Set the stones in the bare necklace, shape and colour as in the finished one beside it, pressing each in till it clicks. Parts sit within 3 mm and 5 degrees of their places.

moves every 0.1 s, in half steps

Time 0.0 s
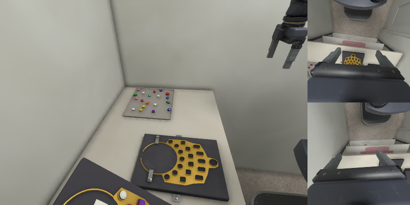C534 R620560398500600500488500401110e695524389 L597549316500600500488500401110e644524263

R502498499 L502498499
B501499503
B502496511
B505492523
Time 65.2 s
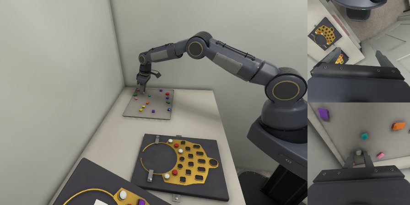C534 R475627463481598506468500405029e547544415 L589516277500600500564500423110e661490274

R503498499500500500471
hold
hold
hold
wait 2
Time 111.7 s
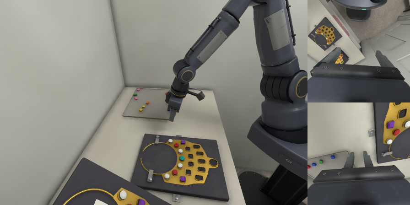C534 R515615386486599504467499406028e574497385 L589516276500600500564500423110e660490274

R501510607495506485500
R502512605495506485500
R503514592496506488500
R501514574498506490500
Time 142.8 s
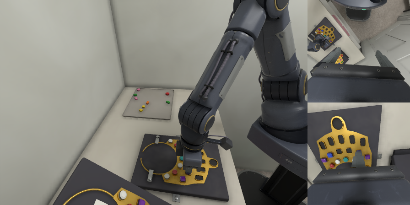C534 R523621323500600500483500401000e563505358 L590516276500600500564500423110e661490274

R502504501
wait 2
R502512501
R502520501
R502526501
R502530501
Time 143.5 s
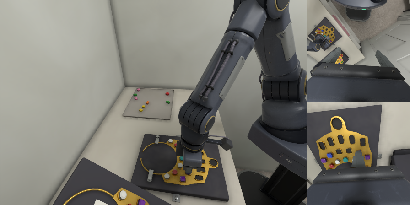C534 R523621323499600500483500401000e562505358 L590516276500600500564500423110e660490274

R502532501
R502530501
R502518501
R502506501
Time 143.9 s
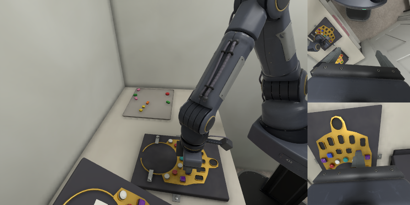C534 R523621323500600500483500401000e562505358 L590516276500600500564500423110e660490274

R502502501
hold
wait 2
R502498501
R502496501500500500522
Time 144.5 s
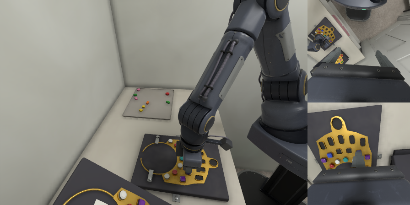C534 R523621323500600500483500401000e563505358 L589516276500600500564500423110e660491274

hold
R503496499
hold
R502498501
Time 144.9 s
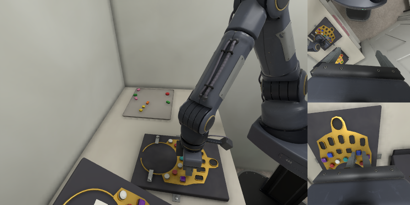C534 R523621323500600500483500401022e563504358 L589516276500600500564500423110e660490274

hold
hold
R502504501
R502508501
R502510501
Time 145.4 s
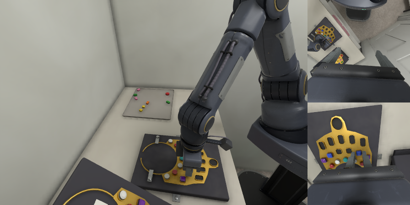C534 R523622323500600500483500401022e562505358 L589516276500600500564500423110e661490274

R502508501
hold
hold
R503498499500500500478
hold
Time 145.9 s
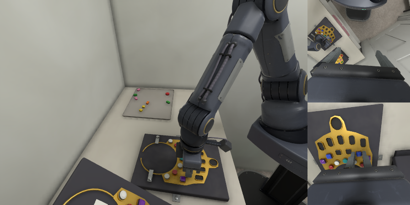C534 R523623323500600500483500401022e562505357 L589516276500600500564500423110e661490274

hold
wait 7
R503500503
hold
hold
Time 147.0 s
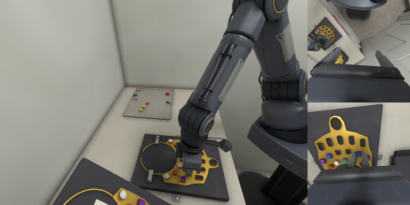C534 R523623323500600500483500401015e562505357 L589516276500600500564500423110e661490274

hold
hold
R503498503
R503496503
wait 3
R503498503
R503502503500500500510
R503502503500500500507
hold
hold
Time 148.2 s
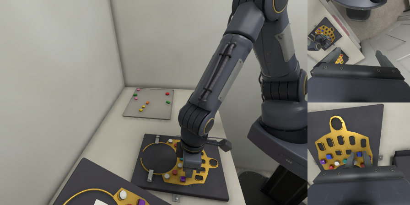C534 R523623323500600500483500401025e562505357 L589516276500600500564500423110e661490274

hold
hold
hold
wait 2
R500486500
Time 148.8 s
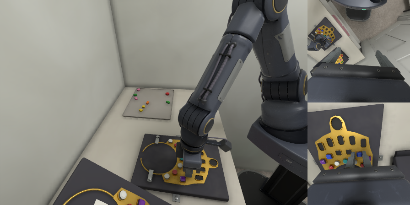C534 R523623323500600500483500401022e562505357 L589516276500600500564500423110e661490274

R498472504
R492466525
R481468551
R470474576
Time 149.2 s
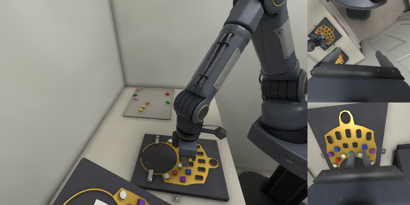C534 R520616330500600500483500401022e564503363 L589516276500600500564500423110e661490274

R465482589500502500500
R460488600
R460492600
R460494600
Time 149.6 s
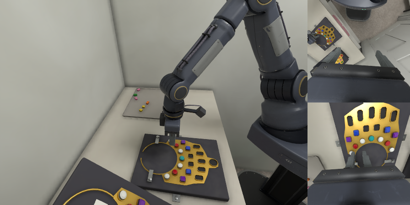C534 R511614352500600500483500402022e564502373 L589516276500600500564500423110e661490274

R460494600502502501500
R461498599
R462500597
R461500599
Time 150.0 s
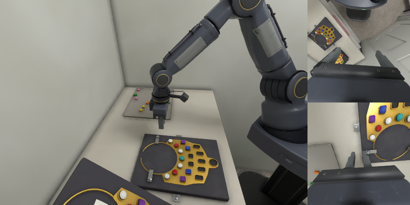C534 R502614373500600500482500402022e562504380 L589516276500600500564500423110e661490274

R461500599
R461502599500502500500
R460504596
R458506600
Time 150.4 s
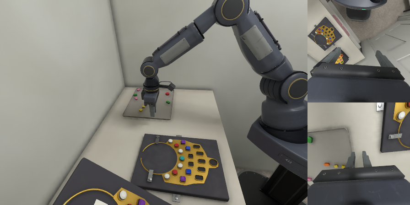C534 R492615394500600500481500402022e557510386 L589516277500600500564500423110e661490274

R461506599
R461508599499502502500
R463510595
R467512584
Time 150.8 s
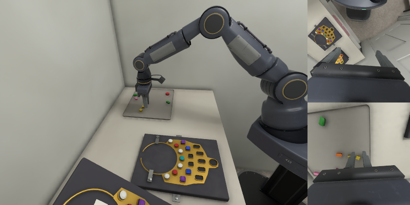C534 R483618416500600499480499402022e550520394 L589516277500600500564500423110e661490274

R471514568
R482512549502502501500
R489510532
R496504514
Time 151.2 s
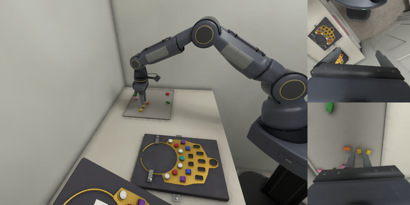C534 R479621425500600500479500402022e546528398 L589516277500600500564500423110e661490274

hold
hold
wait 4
R501496498
hold
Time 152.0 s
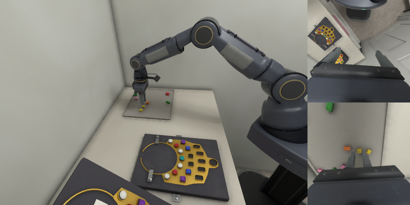C534 R479621425500600500479500402022e545529399 L589516277500600500564500423110e661490274

R503498499
hold
R503500499
R503510499
R503522499500502500500
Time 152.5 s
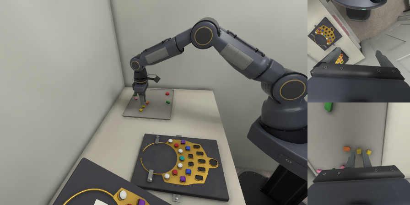C534 R479622425500600500479500402022e545529399 L589516276500600500564500423110e661490274

R503526499
R503522499
R502512501
R502506501
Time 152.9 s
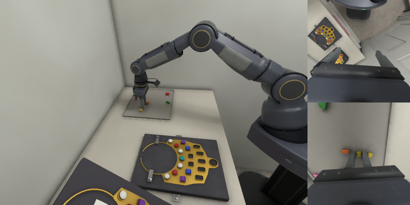C534 R479627425500600500479500402022e544531399 L589516277500600500564500423110e661490274

hold
hold
R503498499500500500478
hold
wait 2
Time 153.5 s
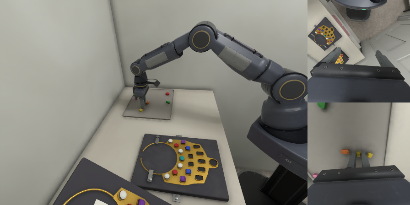C534 R479627425500600500479500402015e544532399 L589516277500600500564500423110e661490274

hold
hold
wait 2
R502484501
R505470498
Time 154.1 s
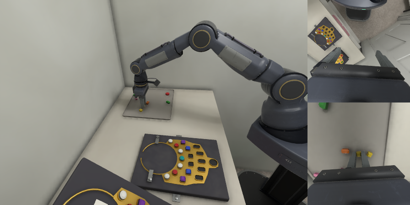C534 R479625425500600500479500402015e544531399 L589516277500600500564500423110e661490274

R515458480
R526454459
R539458434
R551466415e544434473
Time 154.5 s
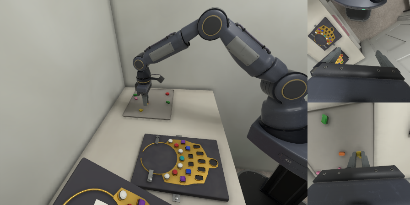C534 R485617414500600500479500402015e549521395 L589516276500600500564500423110e661490274

R556474407500498500500
R557478405
R555484406500498500500
R555488406
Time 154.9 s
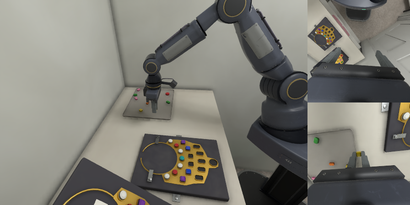C534 R497613394499600500480500402015e559509389 L589516276500600500564500423110e660491274

R555490406498498499500
R556492406
R557494405500498500500
R555498406
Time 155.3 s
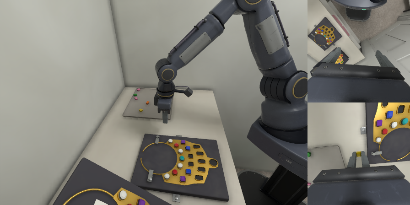C534 R508612373499600500481500402015e566502384 L589516277500600500564500423110e660491274

R555500404500498500500
R555502404
R556504406498498499500
R556508406
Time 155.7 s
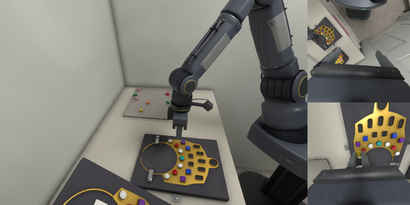C534 R520613353499600500482500402015e570499378 L589516276500600500564500423110e660491274

R549512419500498500500
R540514430
R528514453
R518514473
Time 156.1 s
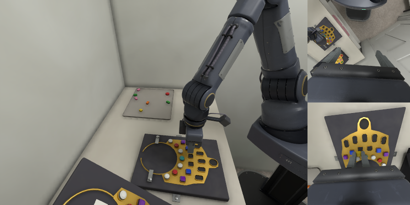C534 R527617339499600500483500401015e569499371 L589516276500600500564500423110e660491274

R510508487
hold
hold
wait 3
R499498502
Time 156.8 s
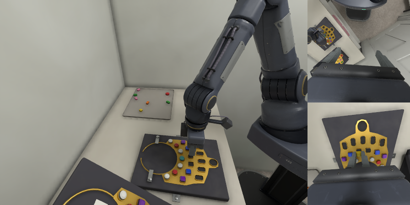C534 R528617338499600500483500401015e569499370 L589516276500600500564500423110e660491274

hold
hold
hold
R503510499
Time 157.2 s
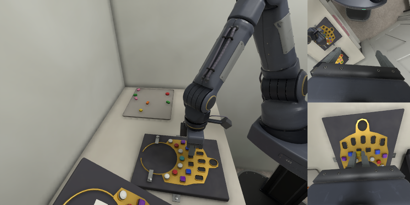C534 R528618339499600500483500401015e569499370 L589516276500600500564500423110e660491274

R504520500
R502522501
R502516501
R502510501
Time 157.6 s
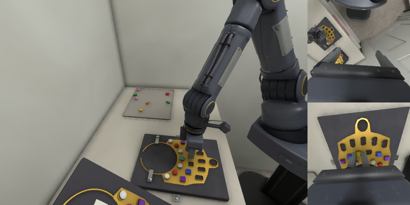C534 R528622338499600500483500401015e566501368 L589516276500600500564500423110e660491274

R504506502500500500510
R502504501
hold
hold
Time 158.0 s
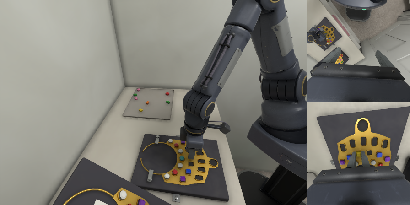C534 R528623338500600500483500401023e566501368 L590516276500600500564500423110e660491274

hold
hold
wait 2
R503486499
R503476499500500500475
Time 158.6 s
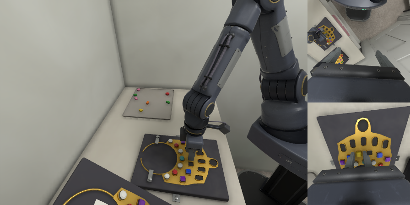C534 R528622338500600500483500401025e566501368 L589516276500600500564500423110e660491274

R504480502
R502492501
hold
hold
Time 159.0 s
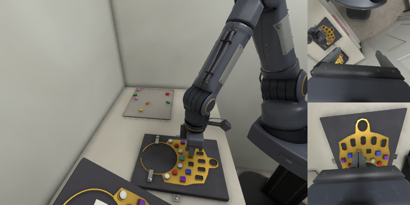C534 R528620338500600500483500401000e567500369 L589516276500600500564500423110e660491274

hold
hold
R502504501
R502508501
R502508501
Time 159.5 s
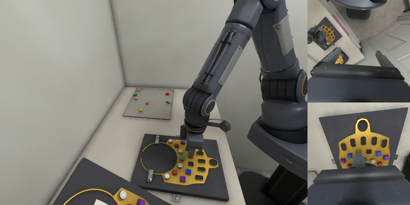C534 R528621338500600500483500401000e567501369 L589516276500600500564500423110e660491274

R502504501
R502504501
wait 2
R502512501
R502520501
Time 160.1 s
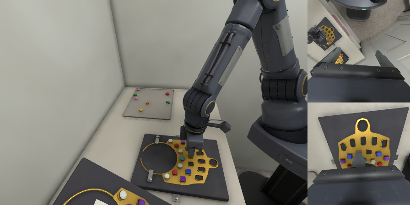C534 R528621338499600500483500401000e566501368 L590516276500600500564500423110e660491274

R502526501
R502530501
R502532501
R502530501
R502518501
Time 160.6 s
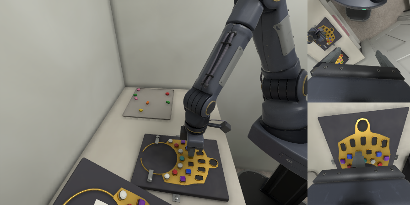C534 R528621338499600500483500401000e566501368 L590516276500600500564500423110e660490274

R502506501
R502502501
hold
hold
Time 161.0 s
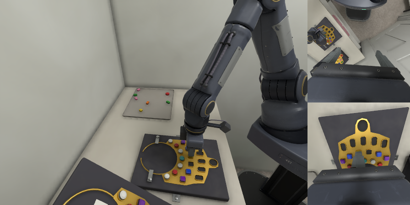C534 R528621338500600500483500401000e566501368 L589516276500600500564500423110e660491274

hold
R502498501
R502496501500500500525
R502494501
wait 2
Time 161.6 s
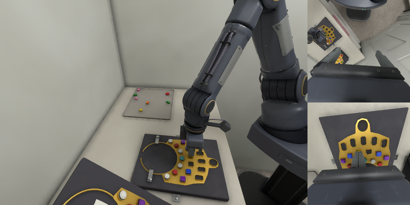C534 R528621338500600500483500401007e567501369 L589516276500600500564500423110e660491274

hold
hold
R502500501
R502504501
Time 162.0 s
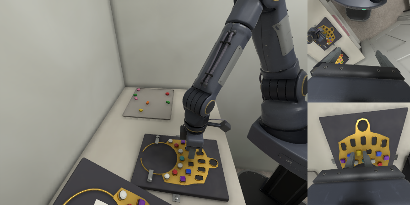C534 R528621338500600500483500401025e567501369 L589516276500600500564500423110e660491274

R502508501
R502510501
R502508501
hold
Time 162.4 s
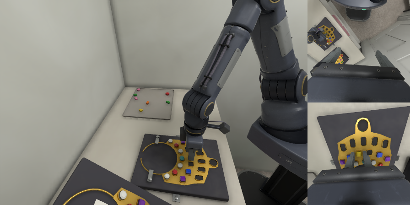C534 R528623339500600500483500401025e565502368 L589516276500600500564500423110e660491274

hold
R503498499500500500475
hold
hold
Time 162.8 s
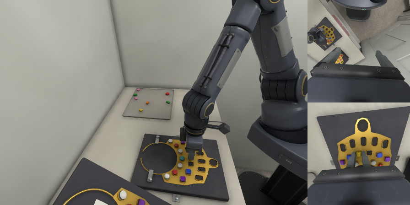C534 R528623338500600500483500401015e565502368 L589516276500600500564500423110e660491274

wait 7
R502498501
R502496501
hold
hold
hold
R502498501
R502500501500500500510
R502502501
hold
hold
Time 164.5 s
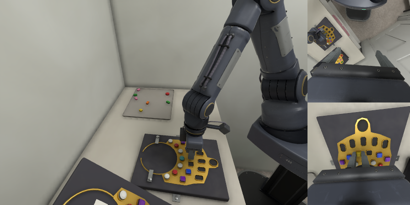C534 R528623338500600500483500401018e565502368 L590516276500600500564500423110e660491274

hold
hold
hold
hold
R502486501
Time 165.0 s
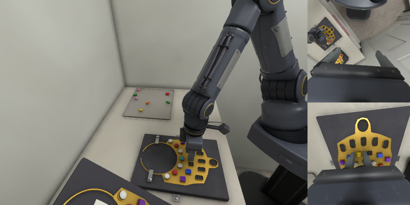C534 R528623338500600500483500401025e565502367 L589516276500600500564500423110e660491274

R500472504
R489466521500502500500
R474466541500504500500
R459474563500510500500
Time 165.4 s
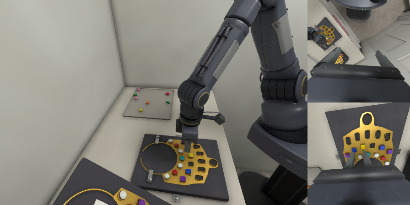C534 R524616345500600500481500402025e568500372 L589516276500600500564500423110e660491274

R450482579500514500503
R447488584500516500500
R444490587499516502500
R446494584499516502500
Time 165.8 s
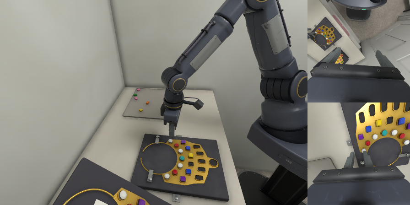C534 R512614363500600499469499405028e567501378 L589516276500600500564500423110e660491274

R445498585502516501500
R447500586502516501500
R447500584500516500500
R447502584500516500500
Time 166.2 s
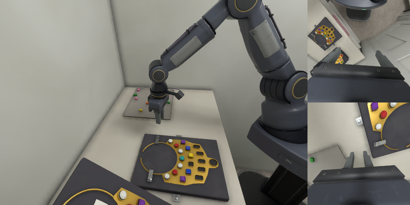C534 R499614381500600500458500409028e561505382 L589516276500600500564500423110e660491274

R445504585500516500500
R446504584499516502500
R447506584501516503500e462542528
R448508582502514501500e462550530
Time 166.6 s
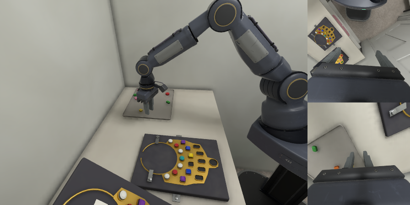C534 R487616400500600500448500415028e553514387 L589516277500600500564500423110e660491274

R448512582502514501500
R452514573500514500500
R463514558499512502500
R474514541501508503500
